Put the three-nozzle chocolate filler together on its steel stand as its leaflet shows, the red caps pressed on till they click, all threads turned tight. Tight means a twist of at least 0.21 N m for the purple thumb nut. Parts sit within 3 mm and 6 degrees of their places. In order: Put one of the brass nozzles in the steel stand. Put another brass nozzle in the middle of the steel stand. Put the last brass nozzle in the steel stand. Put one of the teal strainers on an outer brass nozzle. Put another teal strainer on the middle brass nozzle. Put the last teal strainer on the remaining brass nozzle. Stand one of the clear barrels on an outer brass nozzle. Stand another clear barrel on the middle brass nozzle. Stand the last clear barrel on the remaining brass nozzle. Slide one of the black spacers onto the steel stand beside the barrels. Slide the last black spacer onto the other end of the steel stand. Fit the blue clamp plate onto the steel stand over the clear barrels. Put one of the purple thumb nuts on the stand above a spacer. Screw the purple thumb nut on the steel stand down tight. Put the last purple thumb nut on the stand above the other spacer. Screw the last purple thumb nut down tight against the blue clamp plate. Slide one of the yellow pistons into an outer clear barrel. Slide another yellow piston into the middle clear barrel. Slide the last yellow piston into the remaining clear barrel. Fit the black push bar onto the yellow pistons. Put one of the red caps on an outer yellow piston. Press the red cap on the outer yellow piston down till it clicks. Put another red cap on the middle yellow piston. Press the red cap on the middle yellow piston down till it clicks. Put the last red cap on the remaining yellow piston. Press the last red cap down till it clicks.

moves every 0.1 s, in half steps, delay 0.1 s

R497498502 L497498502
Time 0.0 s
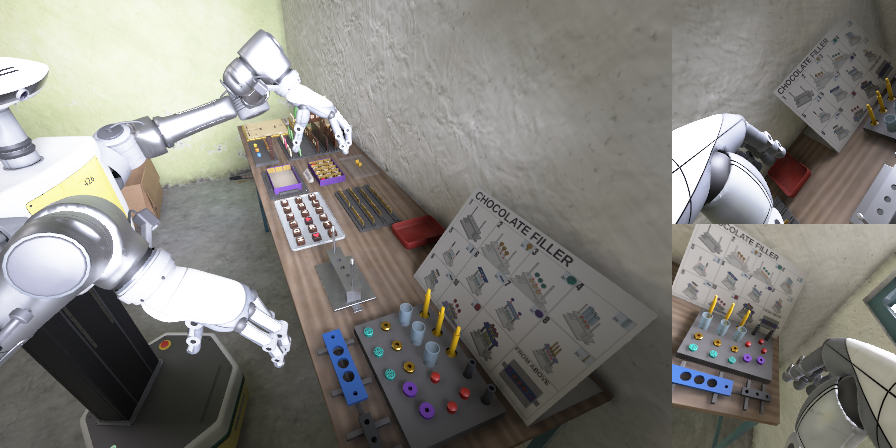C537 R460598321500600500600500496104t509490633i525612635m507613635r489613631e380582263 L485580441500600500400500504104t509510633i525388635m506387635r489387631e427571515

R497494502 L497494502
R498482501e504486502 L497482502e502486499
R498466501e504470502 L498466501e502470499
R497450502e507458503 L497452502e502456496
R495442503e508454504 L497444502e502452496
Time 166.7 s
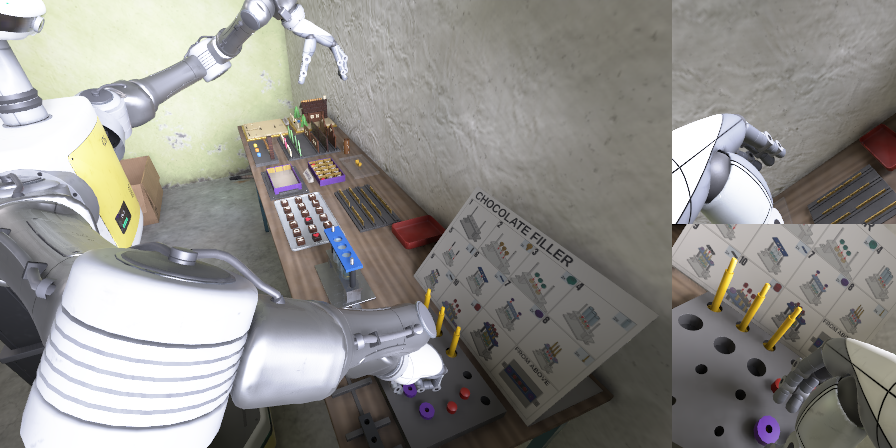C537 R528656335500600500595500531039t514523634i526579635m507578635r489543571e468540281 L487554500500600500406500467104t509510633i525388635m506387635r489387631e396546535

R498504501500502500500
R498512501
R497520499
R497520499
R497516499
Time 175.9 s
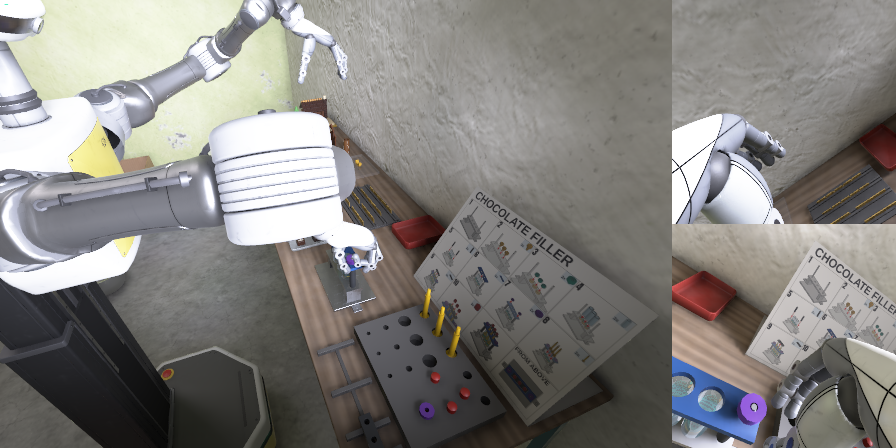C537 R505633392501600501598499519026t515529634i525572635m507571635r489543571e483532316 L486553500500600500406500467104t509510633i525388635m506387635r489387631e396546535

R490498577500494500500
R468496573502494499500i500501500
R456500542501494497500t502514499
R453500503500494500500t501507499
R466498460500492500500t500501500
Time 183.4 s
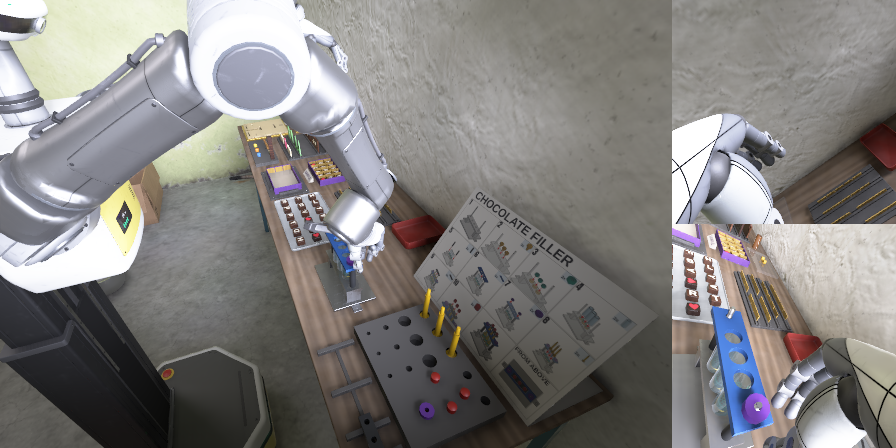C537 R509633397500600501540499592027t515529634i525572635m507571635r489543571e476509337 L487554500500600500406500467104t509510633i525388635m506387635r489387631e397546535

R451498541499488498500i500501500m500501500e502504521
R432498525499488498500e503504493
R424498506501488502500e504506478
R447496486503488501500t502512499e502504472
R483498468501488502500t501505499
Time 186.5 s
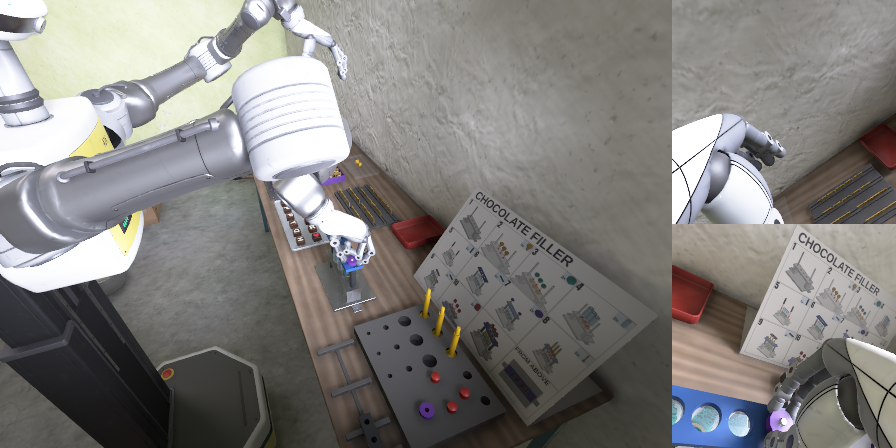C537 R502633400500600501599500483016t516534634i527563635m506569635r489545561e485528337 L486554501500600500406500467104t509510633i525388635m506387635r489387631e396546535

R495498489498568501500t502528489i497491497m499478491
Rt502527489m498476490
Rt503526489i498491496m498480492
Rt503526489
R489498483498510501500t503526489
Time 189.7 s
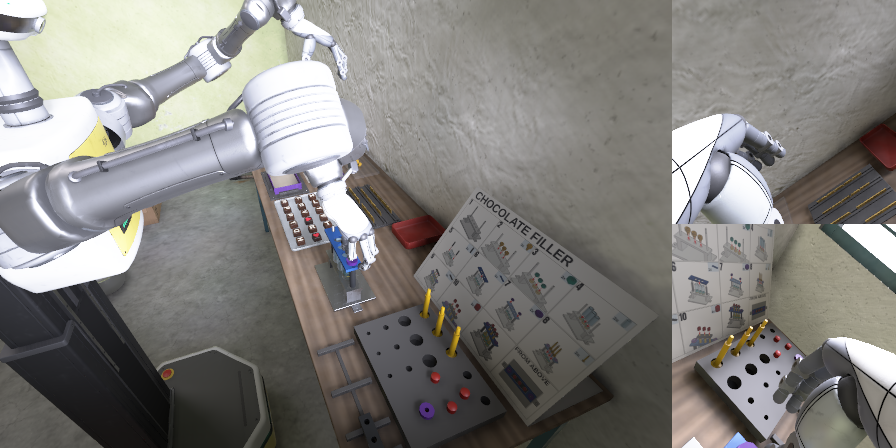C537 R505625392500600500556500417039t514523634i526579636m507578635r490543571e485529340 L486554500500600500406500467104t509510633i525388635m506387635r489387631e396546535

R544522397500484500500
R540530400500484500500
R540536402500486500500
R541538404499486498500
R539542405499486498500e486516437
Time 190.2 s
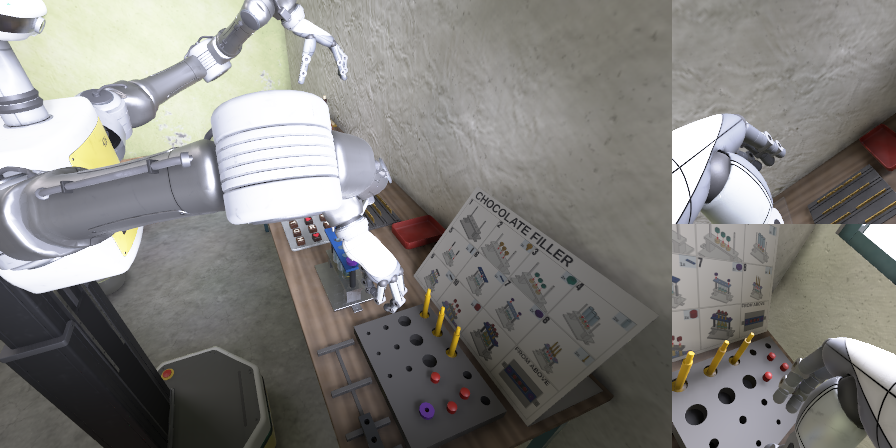C537 R517631365500600500568500427039t514523634i526579636m507578635r490543571e483530316 L487554500500600500406500467104t509510633i525388635m506387635r489387631e396546535

R538544406500486500500
R538546406500486500500
R539548408499486498500
R538550411501486497500
R534550419501486497500
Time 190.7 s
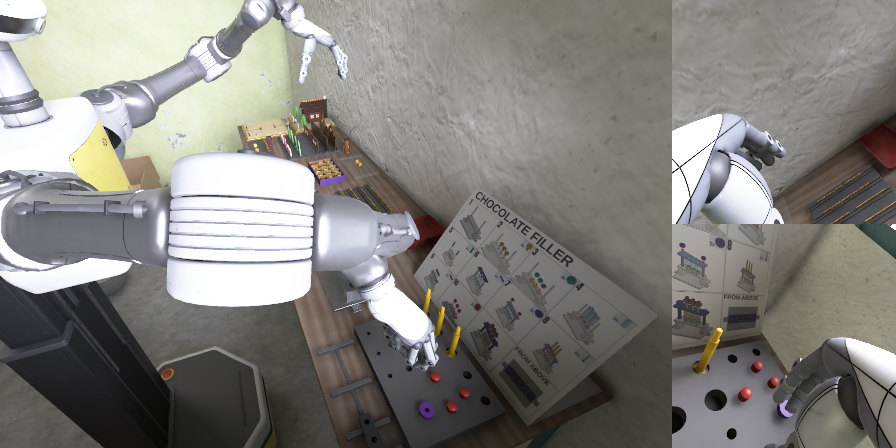C537 R526642344499600500576500435039t514523634i526579636m507578635r490543571e478535300 L487554500500600500406500467104t509510633i525388635m506387635r489387631e396546535

R529548429501488497500
R523540448499492498500
R513530467500496500500
R504516485
hold
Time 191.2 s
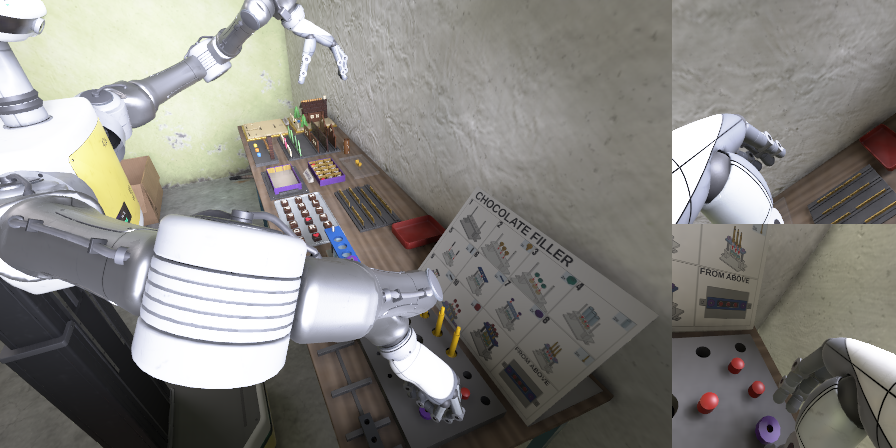C537 R534655325499600499582500443039t514523634i526579636m507578635r490543571e476541292 L487554500500600500406500467104t509510633i525388635m506387635r489387631e396546535

hold
hold
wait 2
R499496503
hold
hold
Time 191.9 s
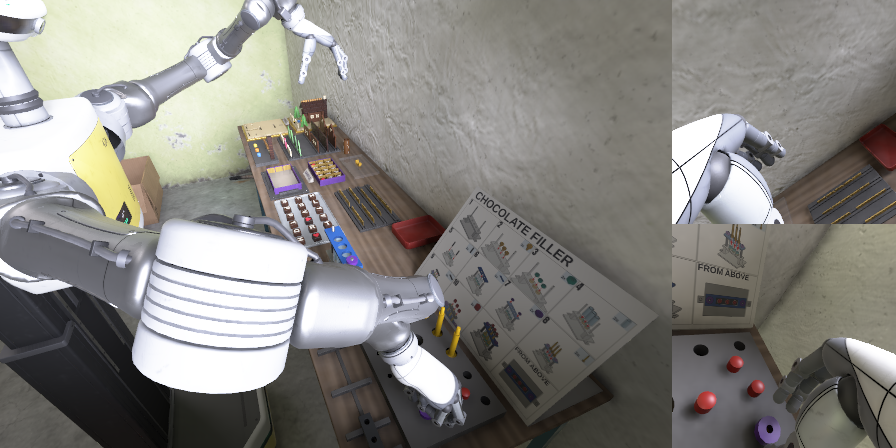C537 R534656325500600500582500443039t514523634i526579636m507578635r490543571e475542292 L487554500500600500406500467104t509510633i525388635m506387635r489387631e396546535

R496500501
R496506501e507506510
R498512501e510508515
R500518500e510512515
R497520499
R497518499
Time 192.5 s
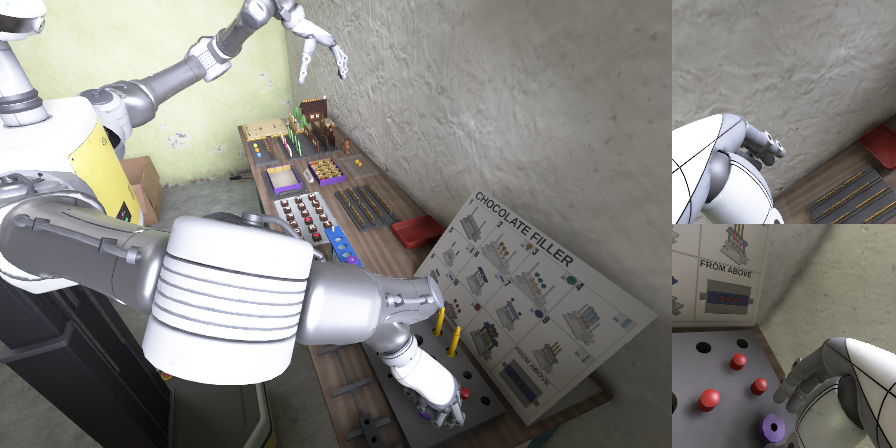C537 R534658325500600500582500443039t514523634i526579636m507578635r490543571e477543294 L487554500500600500406500467104t509510633i525388635m506387635r489387631e396546535

R498510501
R498504501
hold
R497498499
Rt500501500i500497500m500498500
Rt501504501i500494500m500495500
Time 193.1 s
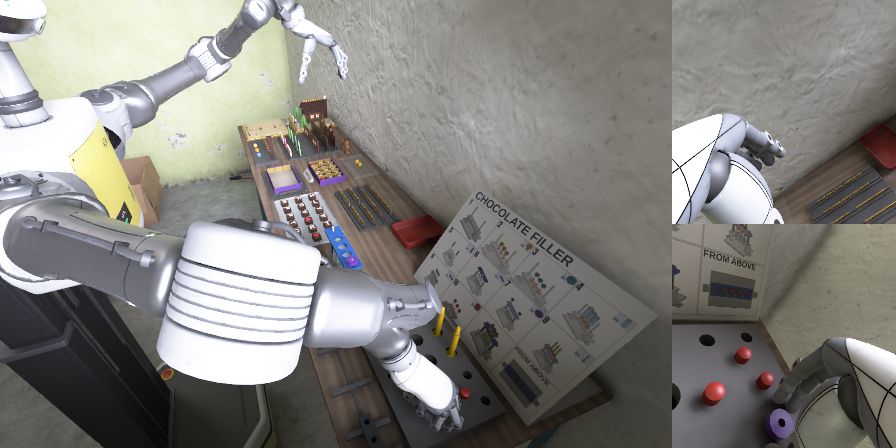C537 R534661325500600500582500443039t514523634i526579636m507578635r490543571e477545295 L487554500500600500406500467104t509510633i525388635m506387635r489387631e396546535

Rm500495500
Rt501504500i500494500m500495500
Rt501506500i500494500m500495500
Rt501506500i500494500m500495500
Ri500494500m500495500
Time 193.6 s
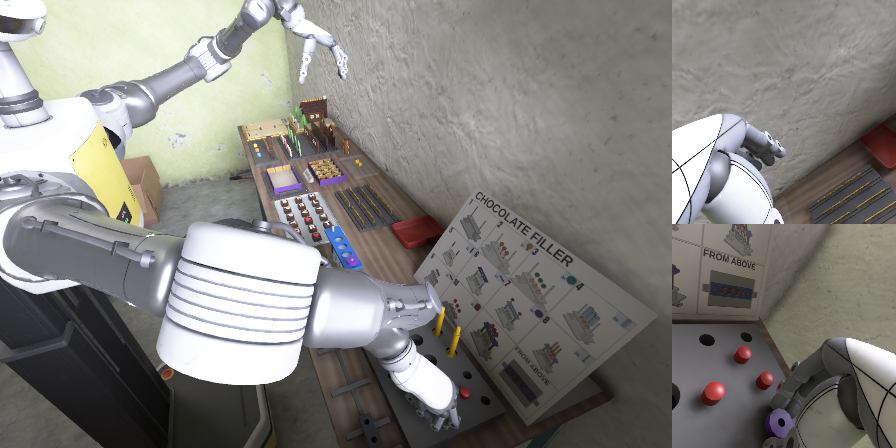C537 R534661325500600500582500443025t515529634i526569636m507571636r490543571e477545294 L487554500500600500406500467104t509510633i525388635m506387635r489387631e396546535

Rt500500499m500494500
Rt501508497i499496498m500496498
Rt502518495i499493497m500494497r500500497
Rt503525493i498491497m500492496
Rt502523493r500500497
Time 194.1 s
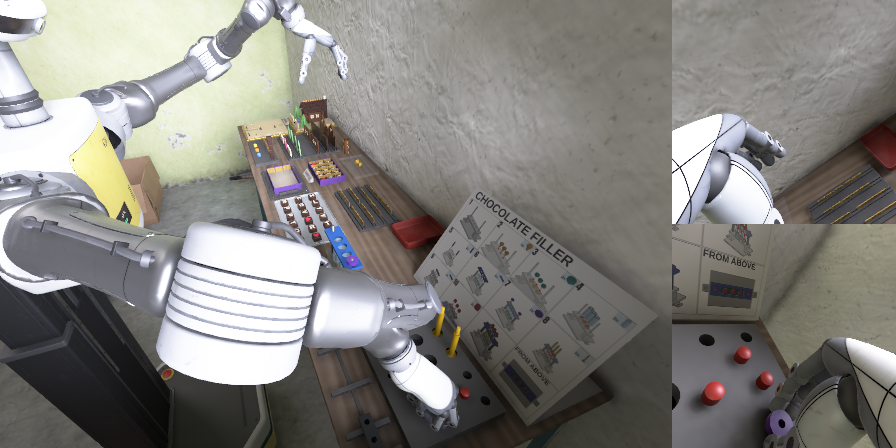C537 R534661325500600500582500443019t515532634i526566635m507568635r490543569e477545294 L487554500500600500406500467104t509510633i525388635m506387635r489387631e396546535

R497492502500498500500t502521494i498490497m499490496r500500497
R494474509500496500500t502520493i498489496m499489495r500500497
R489454522499492498500t502520493r500500497
R477438547499482498500t502520493r500500497
R466434571500474500500t502521494r500501497
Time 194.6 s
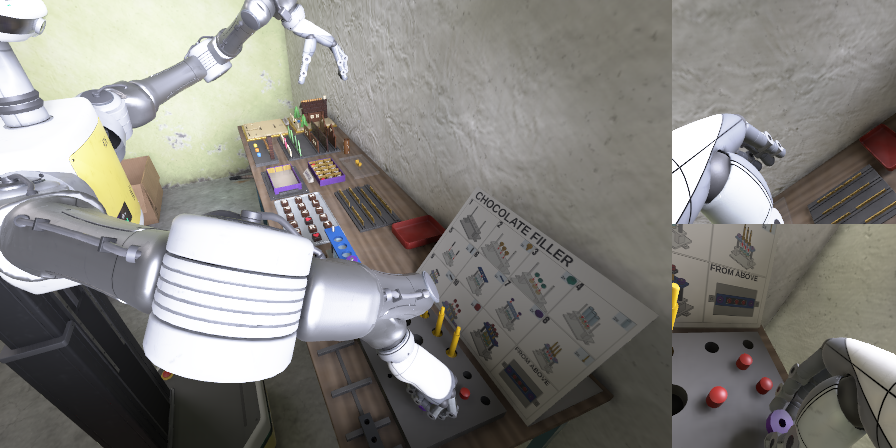C537 R533655328500600499585499447018t516532634i525566635m506568635r490543565e476542294 L487554500500600500406500467104t509510633i525388635m506387635r489387631e396546535

R461438588500468500500t501521494m500490496
R458444594501464502500t501521494i499490497r500501498e504464527
R457452597501464502500t501521493r499501498
R457454600501464502500t501521493
R455460601500462500500t501521493r499502499
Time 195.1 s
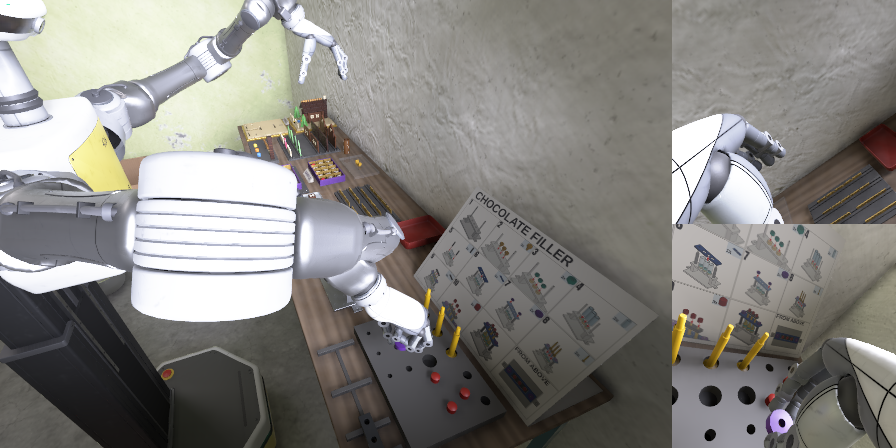C537 R523641351500600500596500474018t516532634i526566635m507568635r489545561e476532297 L487554500500600500406500467104t509510633i525388635m506387635r489387631e396546535

R455460601500462500500t501521493
R454464602500462500500t501521493e513478551
R454466602501462502500t501521493e513478554
R454470602501462502500t501521493e512480557
R455472604501460502500t501521493e512484557
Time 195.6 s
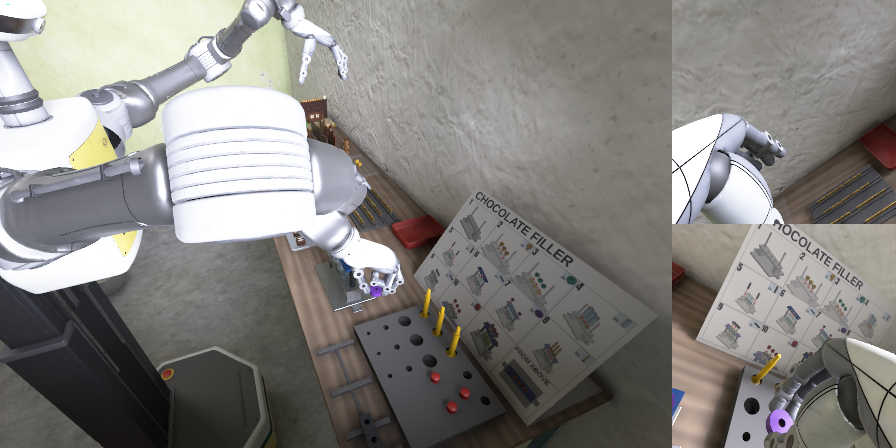C537 R513632377500600499600500507018t516532634i526566635m507568635r489546560e478526308 L487554500500600500406500467104t509510633i525388635m506387635r489387631e397546535

R455472604502460499500t501521493e511486563
R454474602502462499500t501521493e511486565
R454476602501462502500t501521493
R455480604501460502500t501521493
R455484604501460502500t501521493
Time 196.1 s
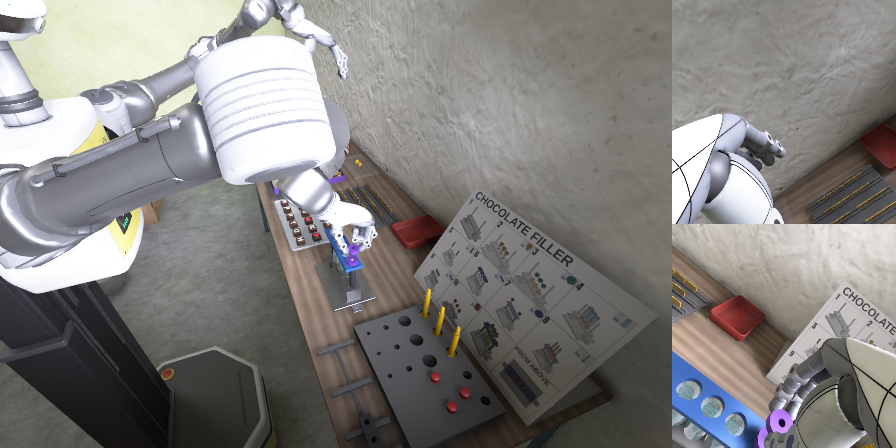C537 R502626404500600499591500541018t516532634i526566635m507568635r489546560e481521324 L487554500500600500406500467104t509510633i525388635m506387635r489387631e396546535

R454488602502462499500t501521493
R457496597502464499500t501521493e505504574
R462504586503468501500t501521493e503508571
R471514561501476502500t501521493e505516553
R483520536501486502500t501521493
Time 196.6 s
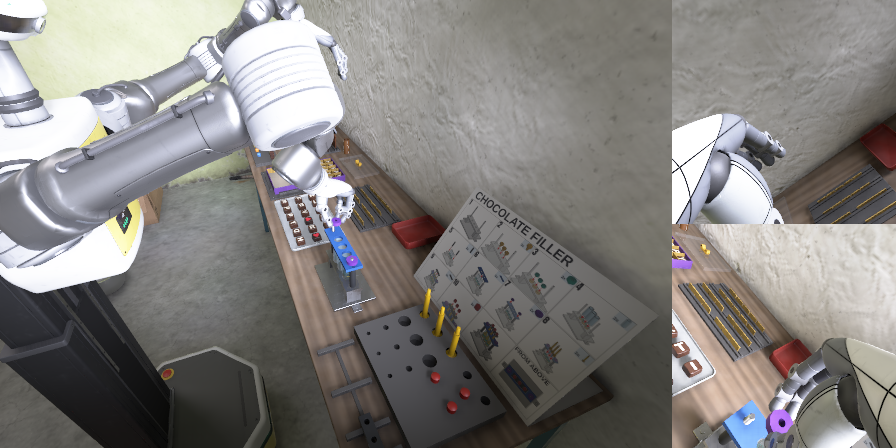C537 R492625427501600499576500565018t516532634i526566635m507568635r489546560e482521342 L487554501500600500406500467104t509510633i525388635m506387635r489387631e396546535

R492516513503494501500t501521493
Rt501521493
Rt501521493
Rt501521493
Rt501521493
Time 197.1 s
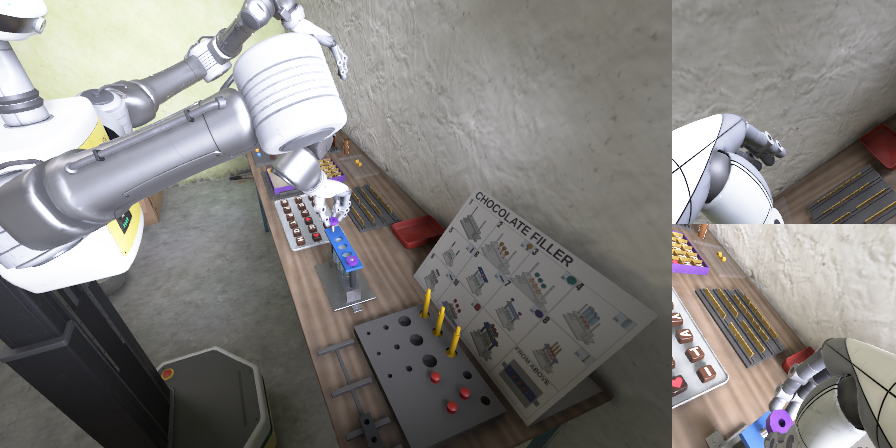C537 R490628432500600500571500570018t516532634i526566635m507568635r489546560e483524346 L487554500500600500406500467104t509510633i525388635m506387635r489387631e396546535

Rt501521493
R499498496t501521493
R501500494t501521493
Rt501521493
R499498496t501521493
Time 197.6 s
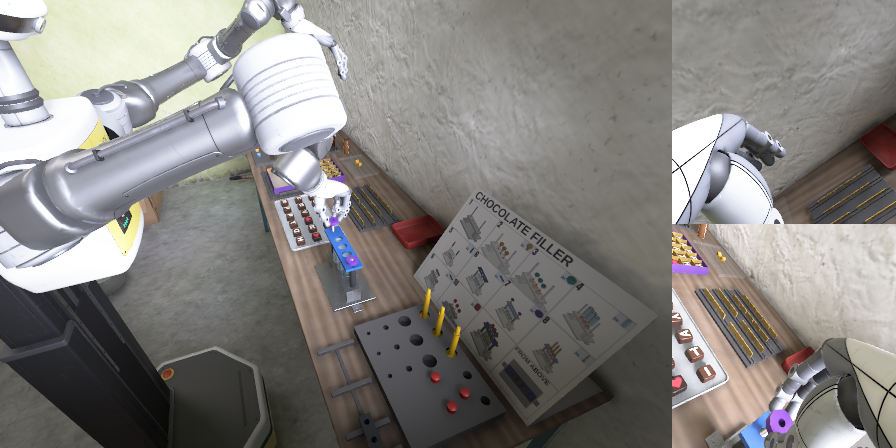C537 R490628432500600500571500570018t516532634i526566635m507568635r489546560e483524346 L487554501500600500406500467104t509510633i525388635m506387635r489387631e396546535

Rt501521493
Rt501521493
R497500499t501521493
R496500501501500497500t501521493
R496504501502500496500t501521493
R496510501t501521493
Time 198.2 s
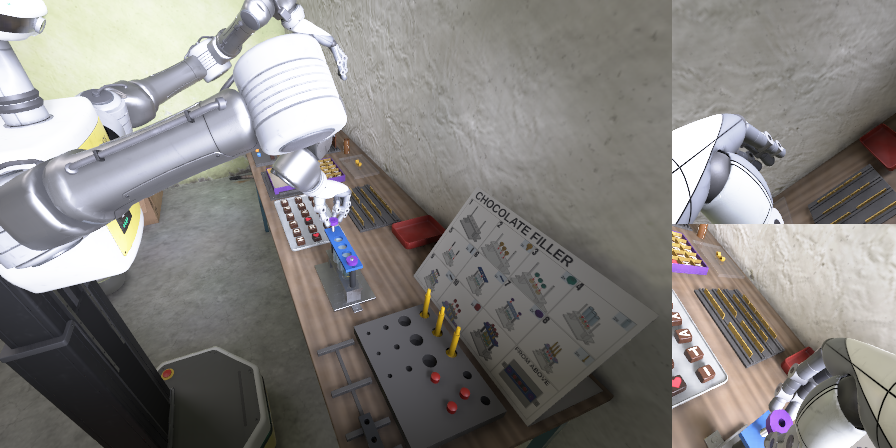C537 R490628432501600501571499570018t516532634i526566635m507568635r489546560e483524346 L487554500500600500406500467104t509510633i525388635m506387635r489387631e396546535

R497516499t501521493
R498518497t501521493
R499516496t501521493
R498512497t501521493
R498506497t501521493
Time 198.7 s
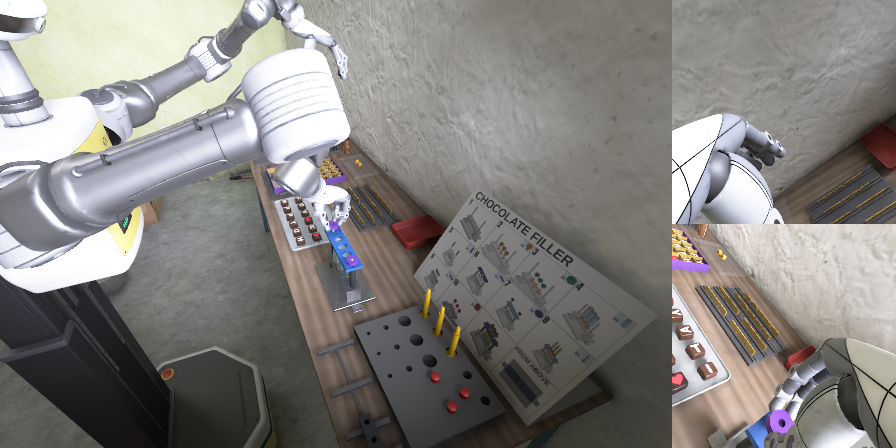C537 R490632433502600501571498570018t516532634i526566635m507568635r489546560e484527347 L487554501500600500406500467104t509510633i525388635m506387635r489387631e396546535

R498502497t501521493
Rt501521493
Rt501520493
Rt501520493
R499500498500524500500t501520493
R499500498500566500500t501520494e498516550
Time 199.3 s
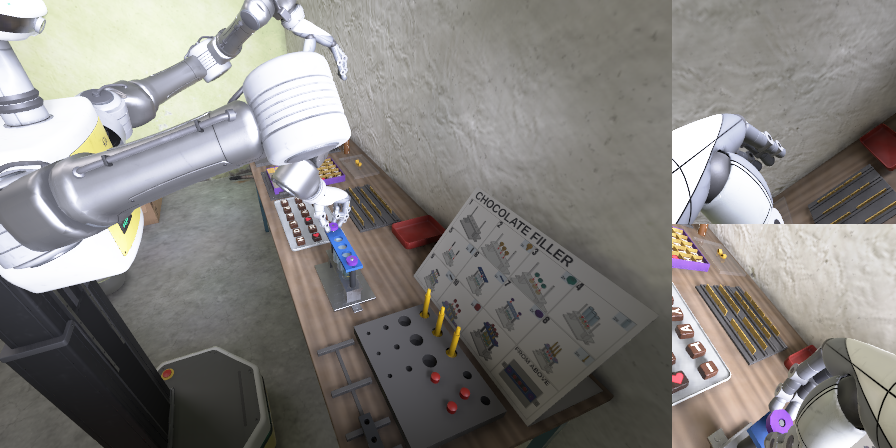C537 R490633433502600501572498569018t516532634i526566635m507568635r489546560e485528347 L487554501500600500406500467104t509510633i525388635m506387635r489387631e396546535

R499500498501598502500t501520494
R500500500503612501500t501520494
R499500498500590500500t500511497i499495498m500495498
R498500497499548498500t500501500i500501500m500500501
Rt500499500m500501500
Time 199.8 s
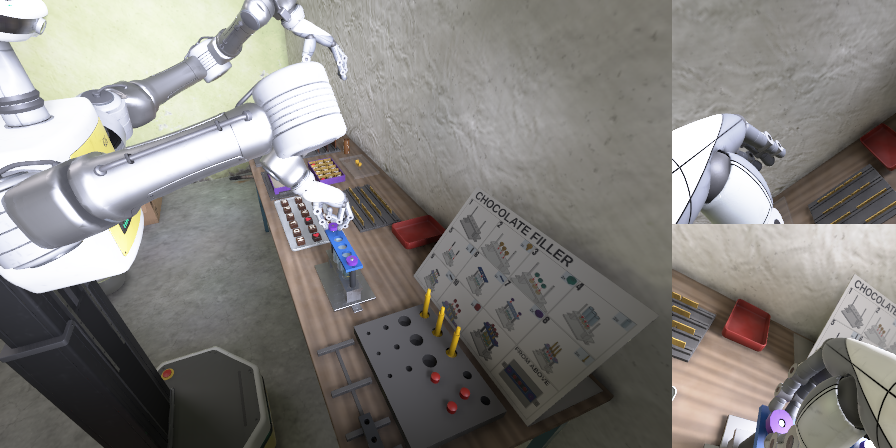C537 R490633433501600501600499500019t516532634i526566635m507569635r489546560e484533362 L487554501500600500406500467104t509510633i525388635m506387635r489387631e397546535

Ri500501500
R498500497500500500500i500501500m500501499
Rt500499500i500501500
Rt500497500i500503500m500503500
Ri500503500m500503500
Rm500502500
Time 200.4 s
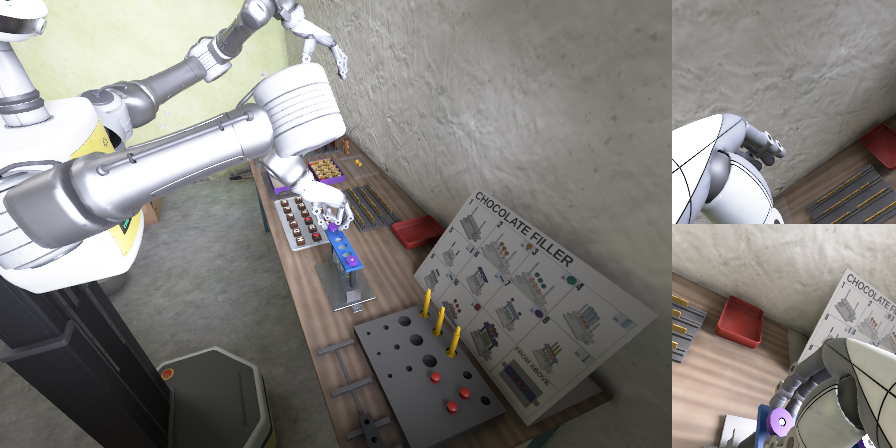C537 R490633433502600501600498498026t515529634i526570636m507572635r489546560e483534364 L487554501500600500406500467104t509510633i525388635m506387635r489387631e397546535

Rt500501500i499503500r500498505
R492498498t500501500i499502500r501497507
R479498497500496500500r501498508
R478498479500494500500r500499506
R491498451500494500500
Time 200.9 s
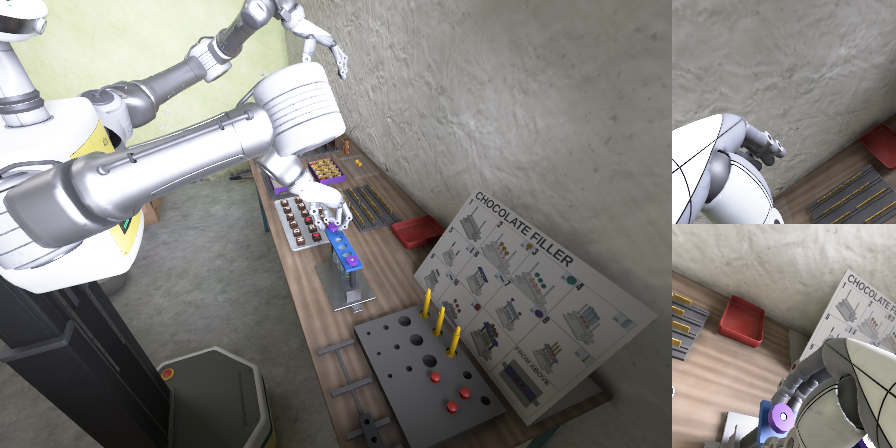C537 R488633433502600501600498500031t515529634i526575636m507577636r489544568e483534364 L487554501500600500406500467104t509510633i525388635m506387635r489387631e397546535

R509500443500494500500i499495499m499495499
R530498462500494500500i499491498
R538498503500494500500m500499500e504500488
R533498545498492501500i500499500e497506524
R513498571498492501500i500501501r500500501
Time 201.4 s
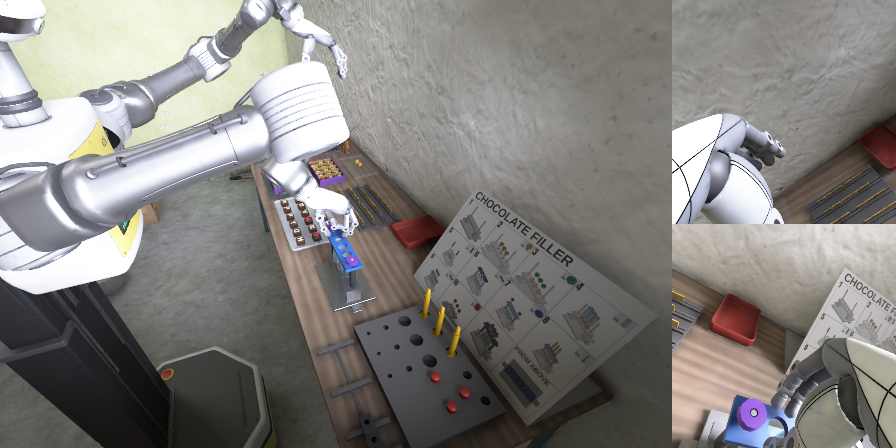C537 R493633426502600501600498505027t515529634i526571635m507572635r489543570e485532356 L486554500500600500406500467104t509510633i525388635m506387635r489387631e396546535

R488498578500494500500
R470498562502494499500t502511499i500501500
R457500529502494499500t502512499
R455498484502494499500t501503500
R469498444502494499500
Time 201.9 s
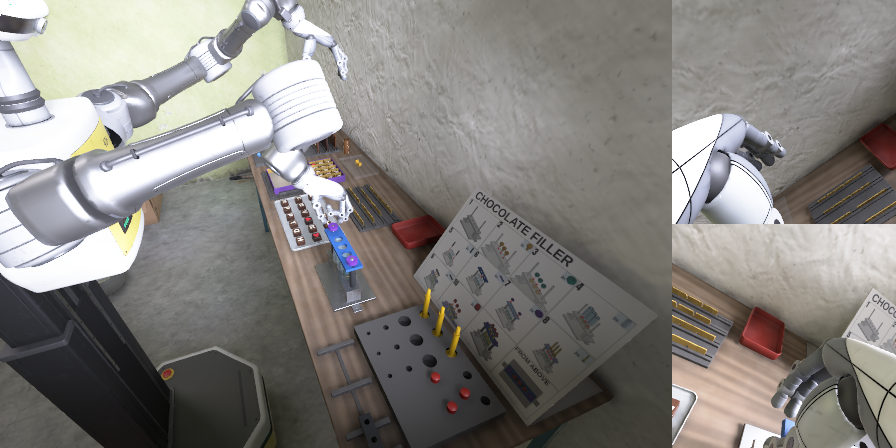C537 R488633440501600500599499511026t515530634i526573635m507572635r489543571e482534368 L487554501500600500406500467104t509510633i525388635m506387635r489387631e397546535

R491498424500494500500t500498500
R513502416498494501500
R529504432499494503500m497487497
R538502464499494503500i497490499m499494498
R538498510500494500500m500499500
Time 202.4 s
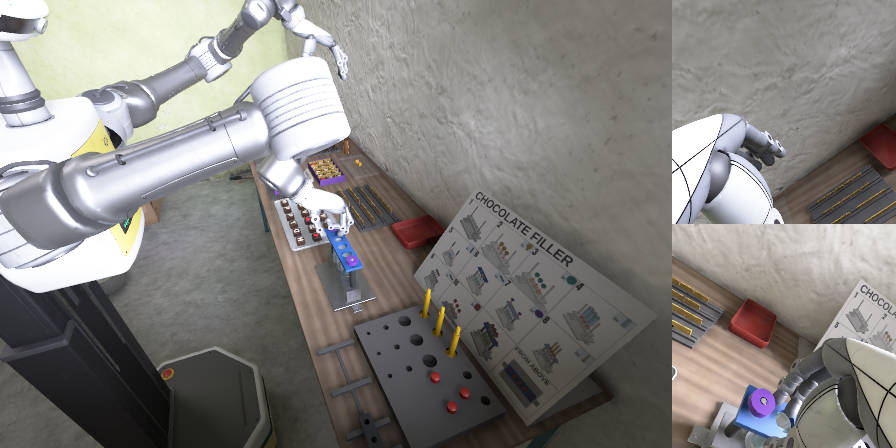C537 R490633425501600501598498517028t515529634i526574636m507572635r489543571e484530355 L487554500500600500406500467104t509510633i525388635m506387635r489387631e397546535

R526498552500494500500i500499500m500501500
R502500574500494500500m500502501
R476498575500494500500
R462498558502494499500t502511499
R454500522499494498500t502511499
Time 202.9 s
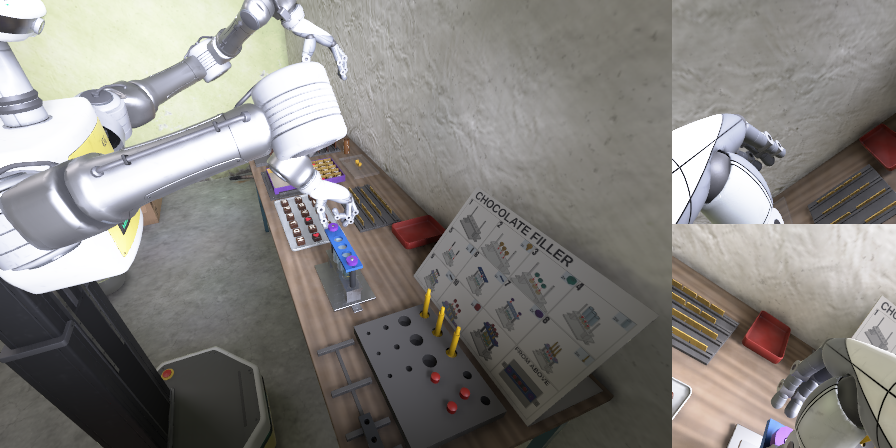C537 R492633438501600501597499523032t514524635i526572635m506573636r489543571e484533361 L486554500500600500406500467104t509510633i525388635m506387635r489387631e397546535

R459498479502494499500t501503500e497490499
R475498442502494499500
R500498422500494500500t500499500
R526502417498494501500t500499500m499494498
R539502437498494501500m498487497
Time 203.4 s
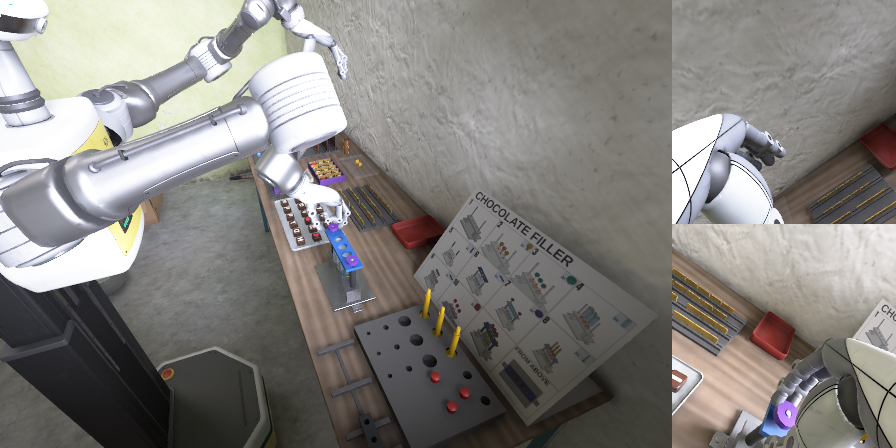C537 R487633431502600501596498529035t515530634i528580637m507581638r489543571e484530359 L486554501500600500406500467104t509510633i525388635m506387635r489387631e397546535

R543502471498494501500i497490498m500494498
R536500517498494501500m500499500
R517498554500494500500i500499500
R491498572500494500500i500501501
R466498571500494500500m500501500
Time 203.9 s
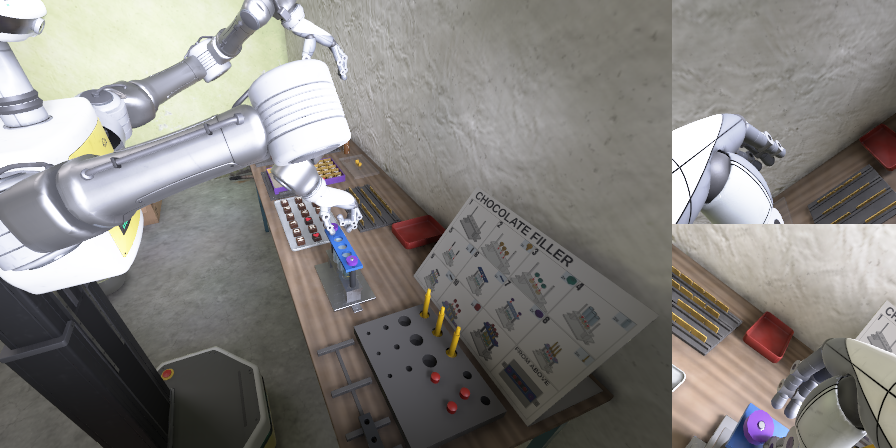C537 R495633431501600500594499534032t514524635i525572635m507572635r489543571e485531352 L487554500500600500406500467104t509510633i525388635m506387635r489387631e396546535

R452498554502494499500t502511499
R451500517502494499500t502511499
R462500473500494500500t501503499e500490490
R484498438501494502500t500499500e505486461
R511498424500494500500
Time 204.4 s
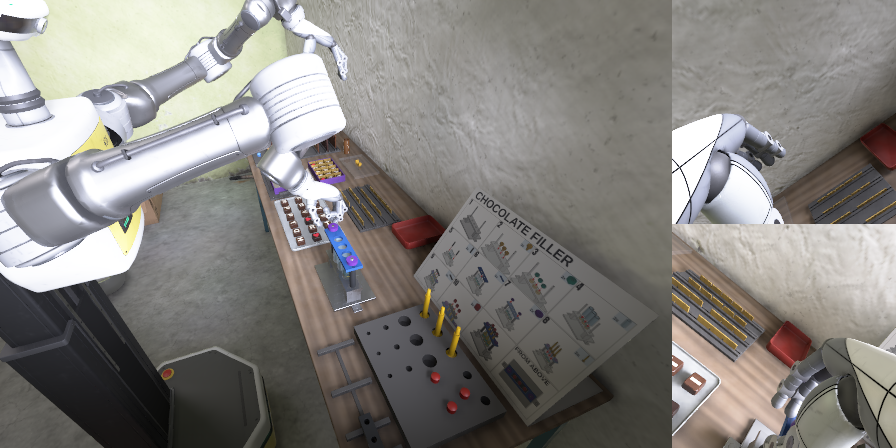C537 R485633437501600500592499540027t515530634i525573636m507574635r489543571e483531361 L487554501500600500406500467104t509510633i525388635m506387635r489387631e396546535

R536500422500494500500
R545502442498494501500m498487497
R547502477498496501500i498490498
R532500522500496500500m500499500
R510500556500494500500i500499500
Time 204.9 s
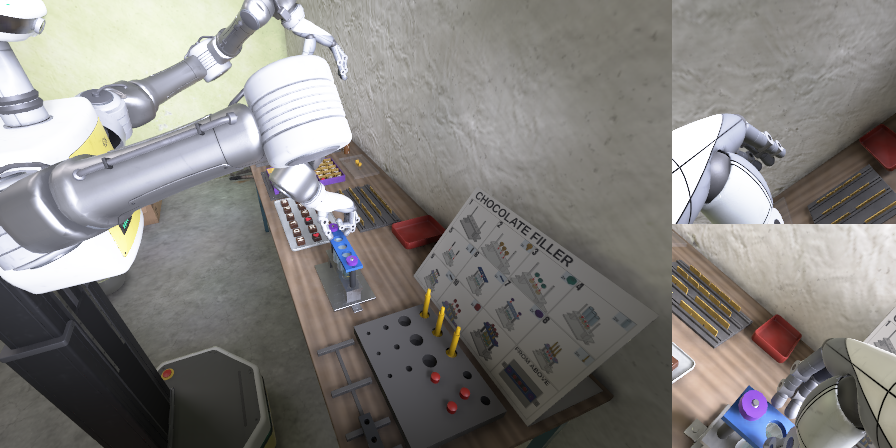C537 R495633426501600500589499545027t515528634i525572635m506571635r489543571e485529347 L487554500500600500406500467104t509510633i525388635m506387635r489387631e397546535

R481498571500492500500i500501500
R458498565500494500500m500501500
R446496544502494499500t502511499
R448498509500494500500t502512498
R465498470500494500500t501503499
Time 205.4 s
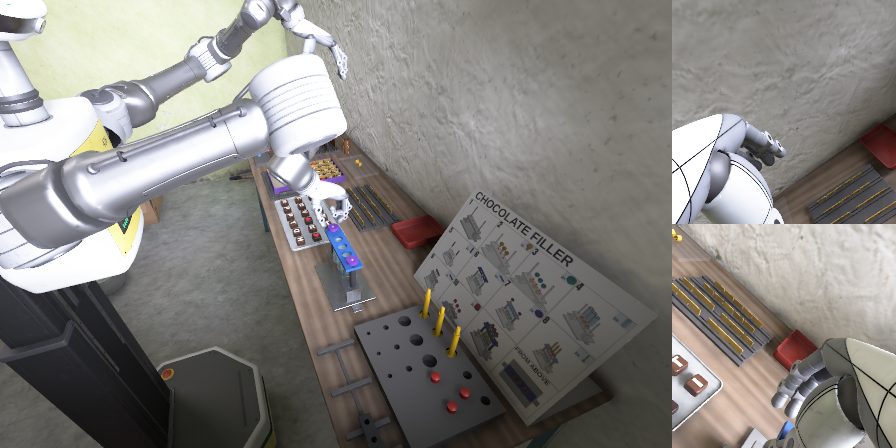C537 R487633440500600500586500550029t515528634i526573635m507572635r489543571e484531358 L486554501500600500406500467104t509510633i525388635m506387635r489387631e396546535

R493498437502494499500e504486456
R522498427500494500500e508490434
R545500428498494501500t500499501e507494429
R554502451498494501500m498487497e505500448
R549502483500494500500i498490499e502502482
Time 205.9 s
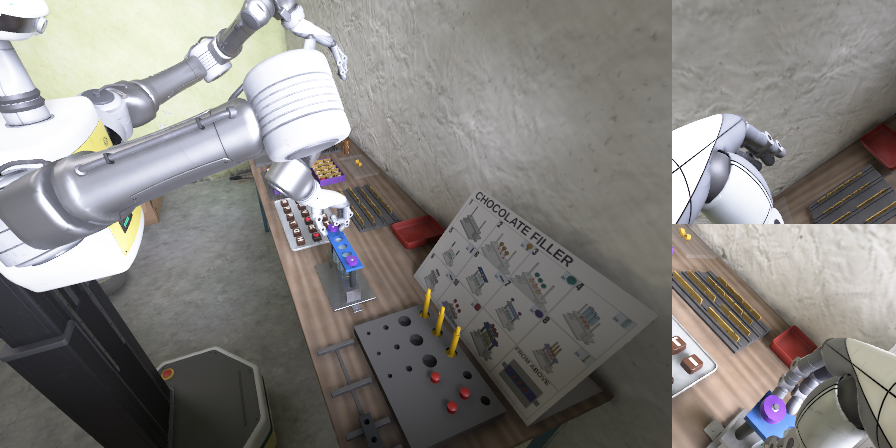C537 R491633427501600500583499556032t515529634i527580636m507574635r489543571e485528348 L487554501500600500406500467104t509510633i525388635m506387635r489387631e396546535

R528498527500494500500i499495499m500499500
R501498558500494500500i500499500m501501501
R471498568500494500500
R447498558500494500500m500501500
R439498539502494499500t502511498
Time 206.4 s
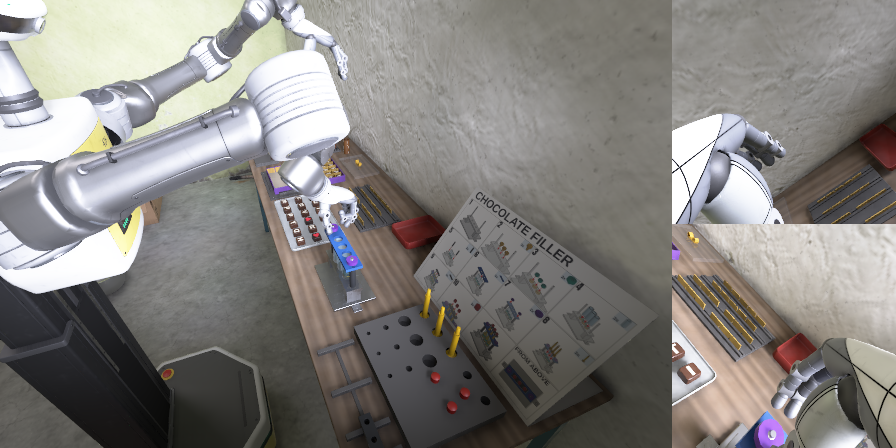C537 R493633435500600500580500560038t513518636i526572635m507572636r489543571e484528351 L487554500500600500406500467104t509510633i525388635m506387635r489387631e397546535

R449500503502494499500t502511498
R472498466500494500500t500503499
R500498437500494500500t500499500
R529498429500494500500
R555502436500494500500e503492437
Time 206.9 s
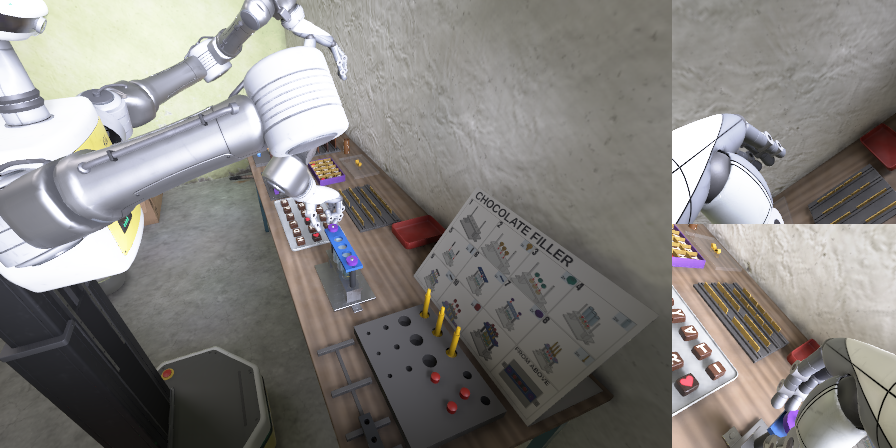C537 R486633433501600500576499565031t515530634i526572635m508582637r489543571e484528352 L486554501500600500406500467104t509510633i525388635m506387635r489387631e396546535

R559502459498494501500m498487497
R550502492498496501500i497490499m500494499
R522498529500496500500i499495499m500499500
R486498551500494500500i500499500
R465498541500494500500i500501500m500502500
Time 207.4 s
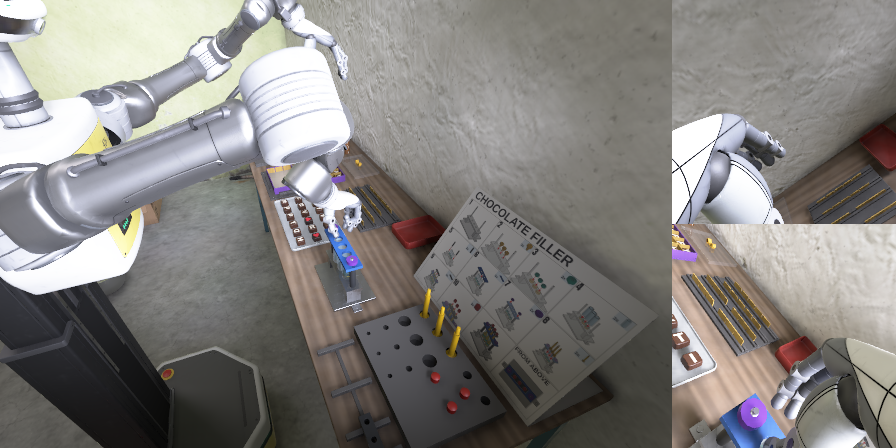C537 R496633430500600500573500569026t515529634i525571635m507571635r489543571e484527345 L487554500500600500406500467104t509510633i525388635m506387635r489387631e397546535

R465498509
R473498489t501506500
R487498487t501506499
Rt500502500
hold
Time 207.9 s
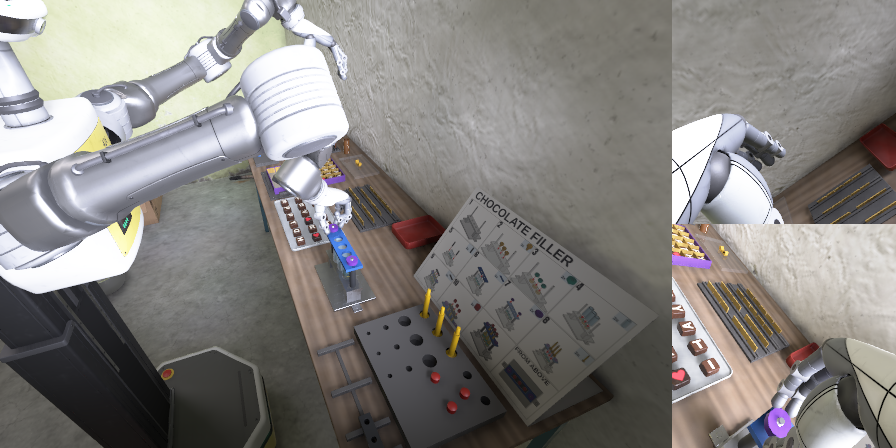C537 R490633432500600500571500570027t515529634i525572635m507573635r489543571e484527348 L486554500500600500406500467104t509510633i525388635m506387635r489387631e396546535

Rt500499500
R494498492500496500500
R487498485500486500500
R499498477500480500500
R527500469500476500500m500499500
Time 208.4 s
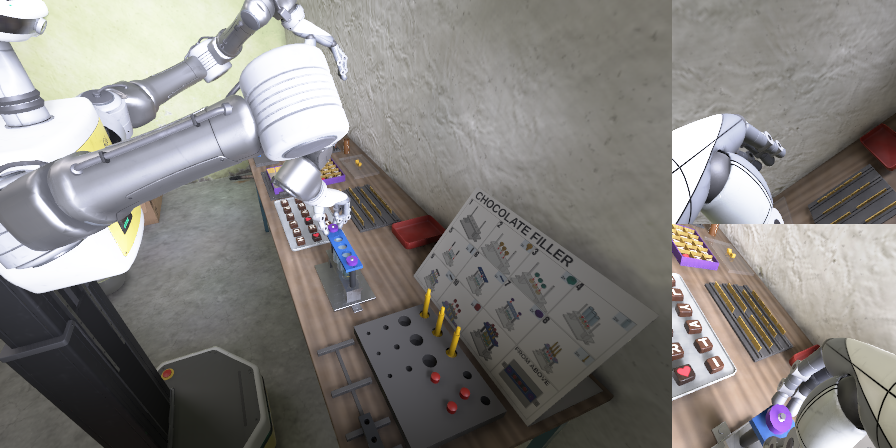C537 R489633431500600500567500574030t515529634i526575636m507575636r489543571e484526347 L487554501500600500406500467104t509510633i525388635m506387635r489387631e396546535

R544500475500476500500m500497500e495482489
R542500501500478500500i499493499e492480517
R514498531500478500500
R480498548500476500500i500499500
R450496544502476499500i500501500m500501500
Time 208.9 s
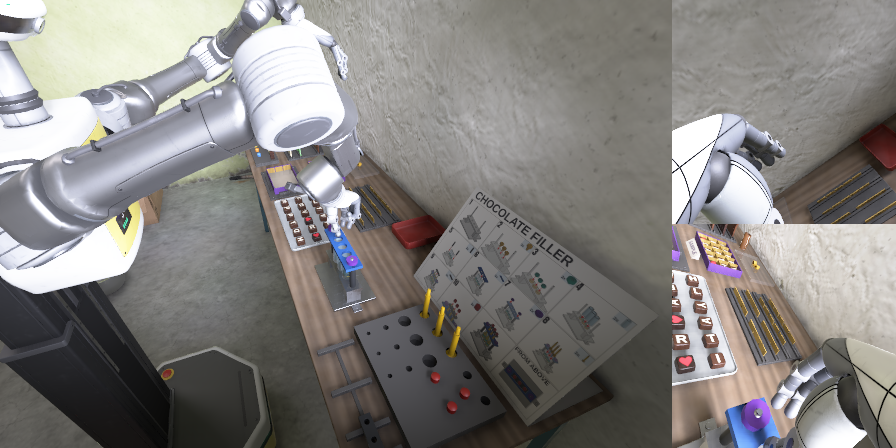C537 R496634432500600499550501586027t515529634i526571635m507572636r489543571e483522347 L487554500500600500406500467104t509510633i525388635m506387635r489387631e396546535

R430498526502478499500
R427498504501478502500t501509499
R452498480501478502500t502511499
R487502463501478502500t500503500e483466511
R515504465501480502500t500499500
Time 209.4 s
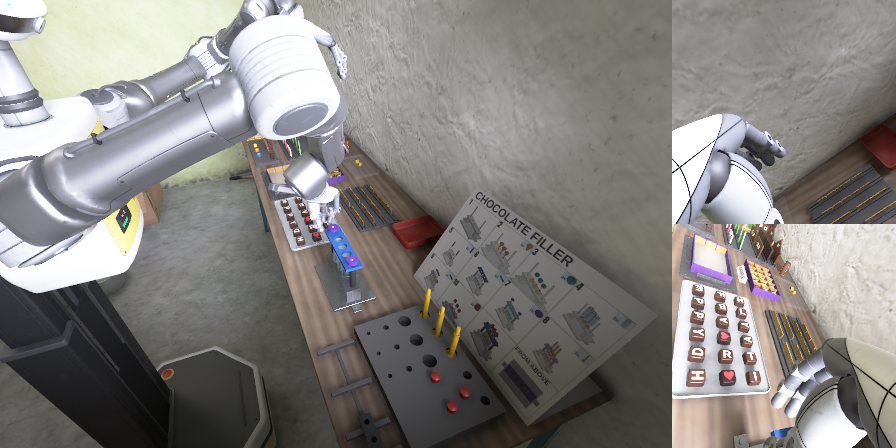C537 R483633434500600500532500595027t515530634i526573635m507573636r489543571e482521351 L486554501500600500406500467104t509510633i525388635m506387635r489387631e396546535

R538500474500484500500t500498500e423414632
R538494488499490498500m500499500
R526496502
R510500508m499494498
Rm500497499
